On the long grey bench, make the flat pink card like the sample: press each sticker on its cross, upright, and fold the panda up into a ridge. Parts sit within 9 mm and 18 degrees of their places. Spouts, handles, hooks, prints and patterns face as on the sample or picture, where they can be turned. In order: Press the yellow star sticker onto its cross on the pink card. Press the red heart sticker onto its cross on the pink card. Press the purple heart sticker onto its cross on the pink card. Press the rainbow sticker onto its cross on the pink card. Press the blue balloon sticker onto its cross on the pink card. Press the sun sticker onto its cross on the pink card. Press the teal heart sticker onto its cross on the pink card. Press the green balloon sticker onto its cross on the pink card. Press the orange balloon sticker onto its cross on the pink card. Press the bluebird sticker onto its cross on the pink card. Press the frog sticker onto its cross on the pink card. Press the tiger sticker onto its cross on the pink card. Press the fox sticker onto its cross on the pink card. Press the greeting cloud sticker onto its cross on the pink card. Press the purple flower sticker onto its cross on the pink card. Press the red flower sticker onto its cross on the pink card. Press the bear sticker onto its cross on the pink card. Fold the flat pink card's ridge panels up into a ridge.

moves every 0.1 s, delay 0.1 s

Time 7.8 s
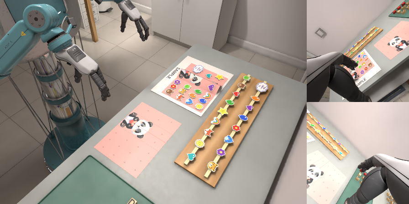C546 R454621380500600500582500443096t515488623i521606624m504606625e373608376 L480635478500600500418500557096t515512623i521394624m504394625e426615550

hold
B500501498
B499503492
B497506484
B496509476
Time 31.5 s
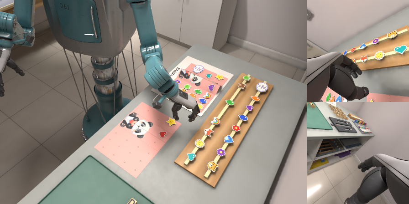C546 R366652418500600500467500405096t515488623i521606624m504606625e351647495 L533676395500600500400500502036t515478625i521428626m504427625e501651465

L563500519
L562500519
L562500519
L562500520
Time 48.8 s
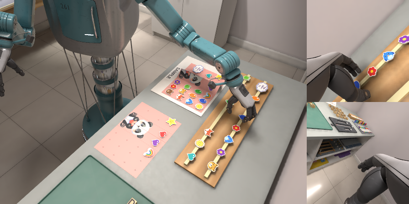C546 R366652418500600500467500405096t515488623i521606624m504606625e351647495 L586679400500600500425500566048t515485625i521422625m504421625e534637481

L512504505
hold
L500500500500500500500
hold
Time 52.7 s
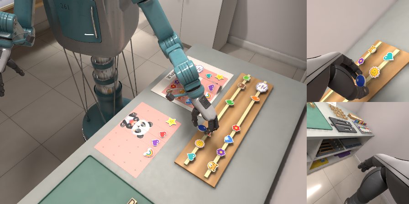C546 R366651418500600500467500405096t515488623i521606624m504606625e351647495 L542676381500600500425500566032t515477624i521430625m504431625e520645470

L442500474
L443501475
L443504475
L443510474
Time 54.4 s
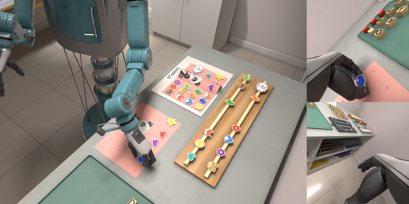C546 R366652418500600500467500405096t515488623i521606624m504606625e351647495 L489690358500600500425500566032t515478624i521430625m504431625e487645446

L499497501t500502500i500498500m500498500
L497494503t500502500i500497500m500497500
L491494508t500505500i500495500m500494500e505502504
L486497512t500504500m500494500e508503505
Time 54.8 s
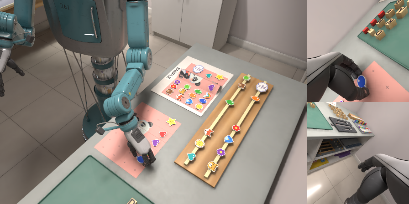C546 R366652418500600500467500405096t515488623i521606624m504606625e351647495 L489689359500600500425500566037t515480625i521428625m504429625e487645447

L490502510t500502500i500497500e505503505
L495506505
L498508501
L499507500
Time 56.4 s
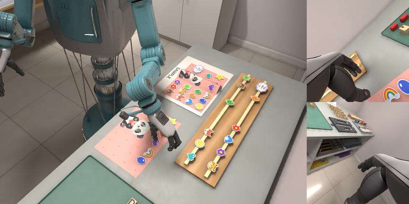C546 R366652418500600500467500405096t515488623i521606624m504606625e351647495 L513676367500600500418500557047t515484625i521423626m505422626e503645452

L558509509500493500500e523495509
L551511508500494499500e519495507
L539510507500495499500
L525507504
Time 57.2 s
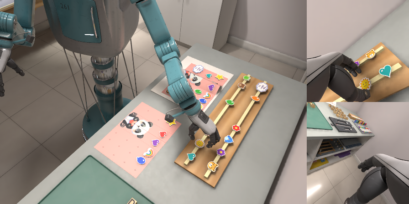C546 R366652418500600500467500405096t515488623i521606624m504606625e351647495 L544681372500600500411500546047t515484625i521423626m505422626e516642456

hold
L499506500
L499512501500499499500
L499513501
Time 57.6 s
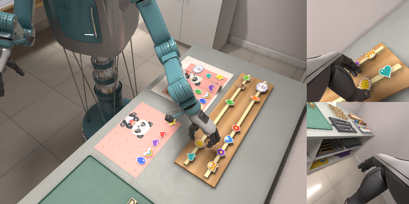C546 R366652418500600500467500405096t515488623i521606624m504606625e351647495 L544682372500600500411499545047t515484625i521423626m505422626e516642456

L499510500
L500505500
hold
hold
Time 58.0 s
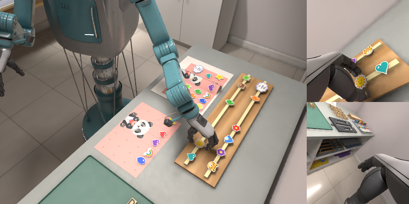C546 R366652418500600500467500405096t515488623i521606624m504606625e351647495 L544686372500600500410500545047t515484625i521423626m505422626e514643456

hold
Lt500495500i500506500m500506500
hold
Lt500495500i500506500m500506500
Lt500495500i500507500m499506500
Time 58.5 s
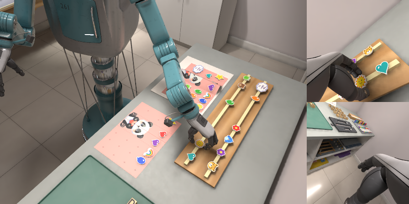C546 R366652418500600500467500405096t515488623i521606624m504606625e351647495 L544686372500600500410500545038t515480625i521428626m505427626e514643456

Lt500496500i500507500m499506500
Lt500496500i500507500m500506500
Lt500498499i500503499m500502499
Lt500494498i500504498
hold
L499499500m500502499
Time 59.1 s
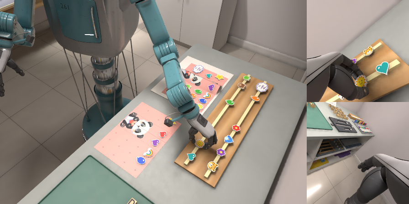C546 R366652418500600500467500405096t515488623i521606624m504606625e351647495 L544686372500600500410500545030t515477624i522433626m504431626e515643456

L500496500
L500492500t501496500
L495487498
L485481494i499503500
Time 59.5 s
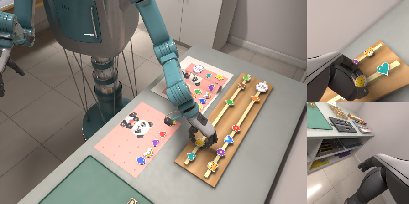C546 R366652418500600500467500405096t515488623i521606624m504606625e351647495 L544684372500600500410500545030t515477624i522433625m504431625e515643456

L471479488t500496500
L456483482
L444490478t500496499
L438496476i500502499
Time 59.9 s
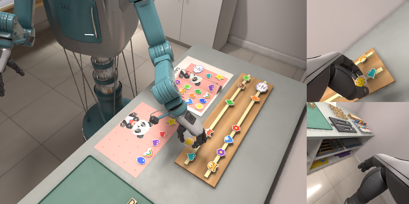C546 R366652418500600500467500405096t515488623i521606624m504606625e351647495 L529677366500600500410500545030t515477625i521433626m504431625e510643451

L437502475500501501500
L437510475t500495499i500503499
L439519476
L444527478
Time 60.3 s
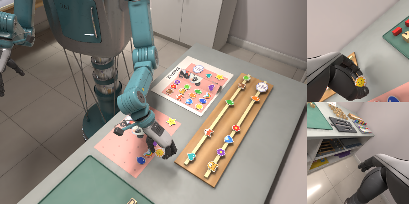C546 R366652418500600500467500405096t515488623i521606624m504606625e351647495 L503679356500600500411500545030t515477624i521433625m504431625e494641440

L455528482
L469523488
L482515493
Li500502500
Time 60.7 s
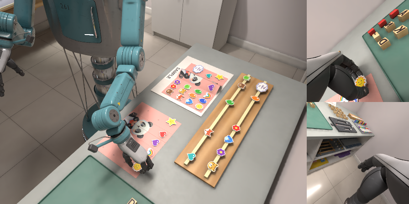C546 R366652418500600500467500405096t515488623i521606624m504606625e351647495 L485689349500600500411500545030t515477624i521434625m504431625e480635433

Lt499496500
hold
Lt499496499
L500500500500501500500t500497500m500501500
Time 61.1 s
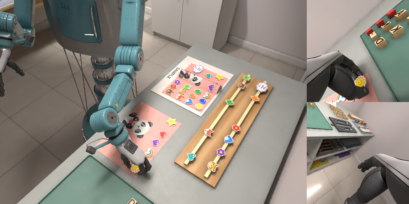C546 R366652418500600500467500405096t515488623i521606624m504606625e351647495 L485690349500600500411500545030t515477625i521433626m504431625e479634432

L500501500500505500500t500499500i500501500
L500501499500508500500t500501500i500499500m500499500
L500500499500507500500t501501500i500498500
Lt501502500i500497500m500498500
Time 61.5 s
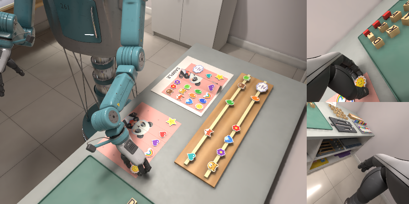C546 R366652418500600500467500405096t515488623i521606624m504606625e351647495 L484690349500600500415500552032t514478625i521433626m504431626e480635433

L499497501t500503500i500497500m500497500
L497493502t500505500i500493500m500494500
L491494506t500503500
L485497509t500501500
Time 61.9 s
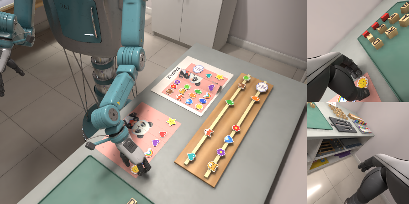C546 R366652418500600500467500405096t515488623i521606624m504606625e351647495 L484688349500600500415500553040t515482625i521427626m504426626e480636434

L487503507
L494506504
L499507501
L500506500
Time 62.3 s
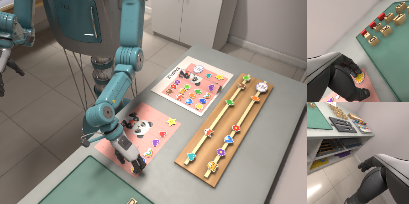C546 R366652418500600500467500405096t515488623i521606624m504606625e351647495 L479690352500600500415500553043t515482625i521425626m504424625e478638436

L499506500
Lm501500500
hold
hold
L500498501t500497499i500501500
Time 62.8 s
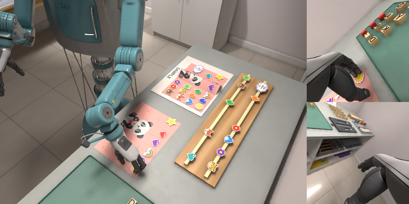C546 R366652419500600500467500405096t515488623i521606624m504606625e351647495 L480690352501600499415501553042t515482625i521425625m504425625e478638436

L501489501501500501500t501491499i500504500m500502500e506500499
L509477501500497500500t501483497i500510498m500505499e513498497
L520469502500494500500t502477494i500515496m500508498
L535472504500491500500t500505500i500498500m500501500
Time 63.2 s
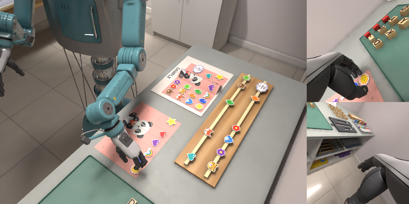C546 R366651418500600500467500405096t515488623i521606624m504606625e351647495 L482683352500600499414501550026t516471623i521432624m505428625e481638436

L548480506501487500500t499512502
L557490508501484500500
L559497508500483500500
L560502508500484500500
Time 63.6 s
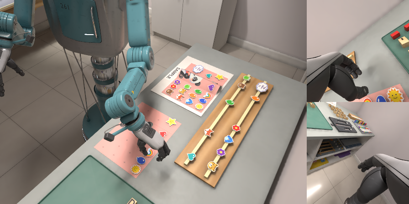C546 R366652418500600500467500405096t515488623i521606624m504606625e351647495 L503676355500600500405500533034t515477624i521428625m505428625e489637435

L559505507500484500500
L555509506500485500500
L548511506500486499500
L535510505500490499500
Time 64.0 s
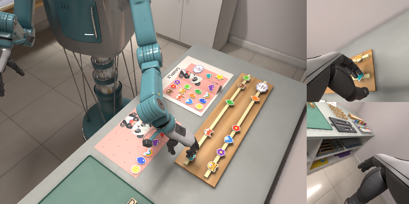C546 R366652418500600500467500405096t515488623i521606624m504606625e351647495 L527679357499600500401499510036t515479624i521428625m505428625e498634434

L523507503500494499500
L511504501500497500500
hold
L500500500
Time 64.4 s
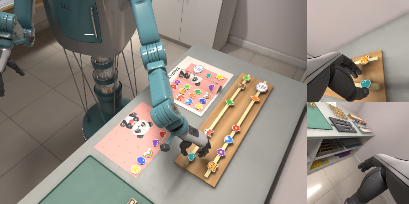C546 R366652418500600500467500405096t515488623i521606624m504606625e351647495 L535682359500600500400500502036t515479624i521428625m505428625e502632432

hold
hold
L499506500500499500500
L499511501500498500500
L499512501
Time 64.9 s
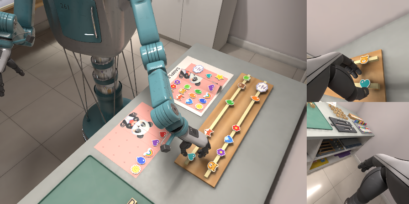C546 R366652418500600500467500405096t515488623i521606624m504606625e351647495 L535683359500600500400500501036t515479624i521428625m505428625e501632432

L500510500500499499500
hold
hold
L500500501
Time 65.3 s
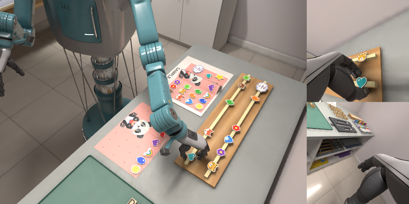C546 R366652418500600500467500405096t515488623i521606624m504606625e351647495 L535686359501600500400501500036t515479624i521428625m505428625e500631431

hold
hold
Lt500496500i500504500m500504500
hold
Lt500496500m500504500
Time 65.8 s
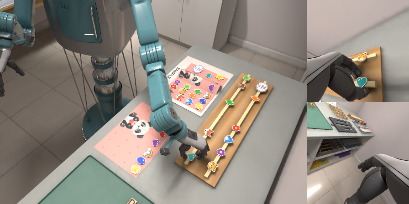C546 R366652418500600500467500405096t515488623i521606624m504606625e351647495 L535686359501600500400501500032t515477624i521429625m505430625e501631432

Lt500497500i500504500m500504500
Lt500497500m500504500
Lt500502500i500504500m500504500
Li500504500m500504500
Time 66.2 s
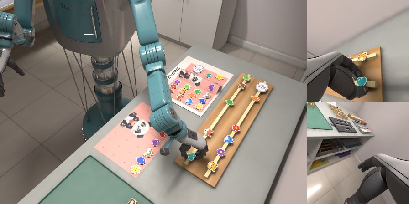C546 R366652418500600500467500405096t515488623i521606624m504606625e351647495 L535686359501600500400501500025t515475624i521434625m505435625e501631432

Li500504500m500499500
Li500504500
Li500504500
Lt500499500i501500500m500501500
Lt501494499i500502499m500502499
Lm500502500
Lt500496500
Lt500498500
L500499500
L500496500
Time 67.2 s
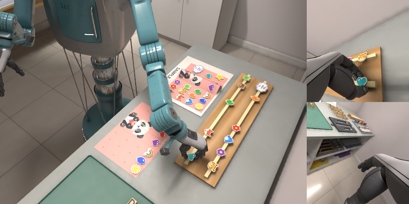C546 R366652418500600500467500405096t515488623i521606624m504606625e351647495 L535686359501600500400501500023t515474624i521438625m505435625e501631432

L500493500
L498487504t500497500i500502500m500503500
L493481511m500503499
L486480523
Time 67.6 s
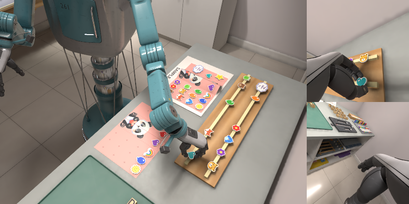C546 R366652418500600500467500405096t515488623i521606624m504606625e351647495 L535683359501600500400501500022t515474624i521439625m505435626e501632433

L479484535500501501500t500496499e504526533
L474490544t500495499
L471496549
L470503551i500502499m500503499
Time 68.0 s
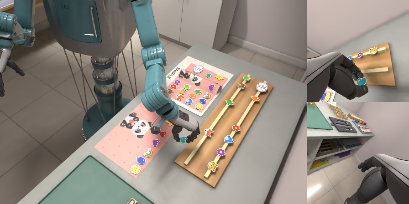C546 R366652418500600500467500405096t515488623i521606624m504606625e351647495 L527676373500600499400500501021t515474624i521440625m504436625e502642445

L470511551501501500500e481523546
L471520548e483519547
L474528544e489514546
L479529536e492509538
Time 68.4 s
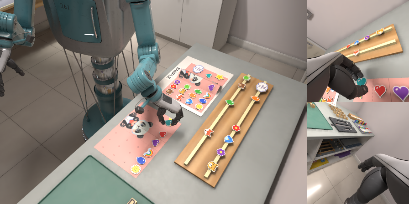C546 R366651418500600500467500405096t515488623i521606624m504606625e351647495 L514680394500600499400500502021t515474624i521440625m504436625e497652465

L485523525i500500501
L491515514t499497499
hold
Li500501499
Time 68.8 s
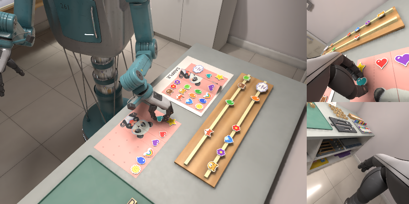C546 R366652418500600500467500405096t515488623i521606624m504606625e351647495 L508690405500600500400500502021t515474624i521440625m504436625e494655477

L500500500
hold
Lm500502499
L501500500t500499500m500501500
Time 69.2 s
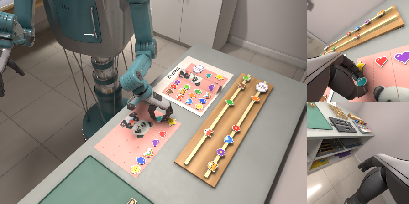C546 R366652418500600500467500405096t515488623i521606624m504606625e351647495 L508690406500600500400500502021t515474624i521440625m504436625e494655478

Lt500501500i500499500m500499500
Lt500502500i500498500m500499500
Lt500502500m500498500
L499497500t500503500i500497500m500497500
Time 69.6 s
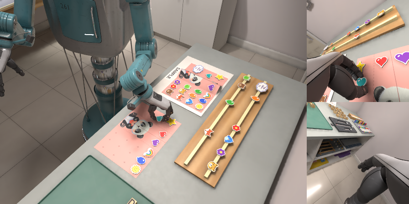C546 R366652418500600500467500405096t515488623i521606624m504606625e351647495 L508690406500600500400500502023t514475624i521439625m504435625e494655478

L497493500t500505500i500493501m500494500
L491494500t501503500i500491501
L485498500t501500500
L488502500i500496500
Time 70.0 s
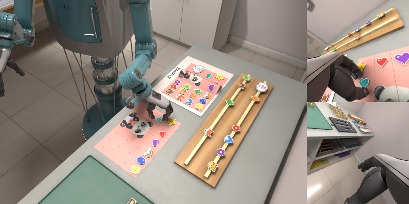C546 R366652418500600500467500405096t515488623i521606624m504606625e351647495 L506688406500600500400500502033t514479624i521433625m504430625e493655477

L494505500t500499500i500498500
L498507500
L500507500
L500505500m500499500
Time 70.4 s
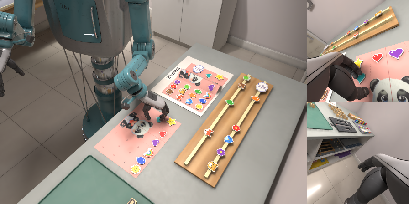C546 R366652418500600500467500405096t515488623i521606624m504606625e351647495 L503690406500600500400500502035t515478624i521429625m504429625e491655477

hold
hold
L499498500t500505500i500492500m500492501
L501489501500501501500t500506500i500490500m500490501
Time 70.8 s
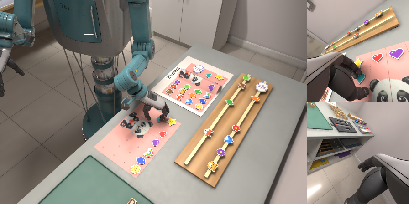C546 R366652418500600500467500405096t515488623i521606624m504606625e351647495 L503690406501600500400501502035t515478624i521429625m504429625e491655477

L509476502500503501500m500493500
L520469505500505500500i500498500m500498500
L535472508500508500500i500501500m500501500
L548480511500512500500
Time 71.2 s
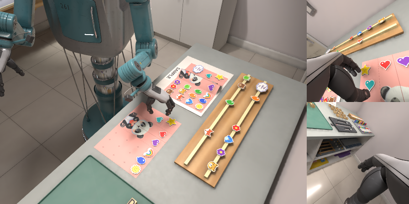C546 R366652418500600500467500405096t515488623i521606624m504606625e351647495 L508680407500600499400500507049t515484624i521420625m504420625e494655477

L556489514500514500500
L559496515500514500500
L559500514500515500500e538484533
L559500514500515500500e536481533
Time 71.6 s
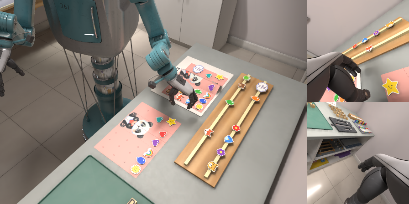C546 R366652418500600500467500405096t515488623i521606624m504606625e351647495 L532676413499600500404499527048t515484624i521421625m504421626e509651488

L560500515500515499500e532479531
L560500515500514499500e528478528
L559503514500514500500
L558506514499514500500
